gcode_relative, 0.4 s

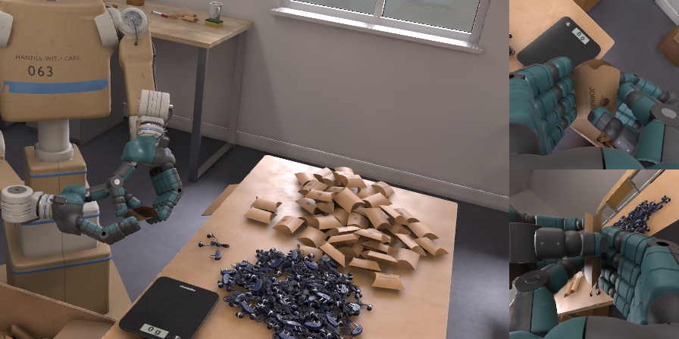R 695 67 187, 42 91 -1, 58 -27 -76, 22, tips 0 -27 180, 43 20 184, 14 20 184, -14 20 184, -43 20 184. L 713 90 210, 59 -26 -77, -7 -96 27, 64, tips 0 49 180, 43 -41 183, 14 -41 183, -14 -41 183, -43 -41 183. Camera 1932 -291 948, -79 44 -43, 43 90 12

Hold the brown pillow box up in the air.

T1 G91 G1 X0.0 Y0.0 Z0.0 A0.0 B0.0 C0.0 S7.3
T2 G91 G1 X0.0 Y0.0 Z0.0 A0.0 B0.0 C0.0 S68.9
T2 M100 (thumb) 0.0 6.5 0.2
T2 M100 (index) 0.0 -4.1 0.3
T2 M100 (middle) 0.0 -4.1 0.3
T2 M100 (ring) 0.0 -4.1 0.3
T2 M100 (little) 0.0 -4.1 0.3
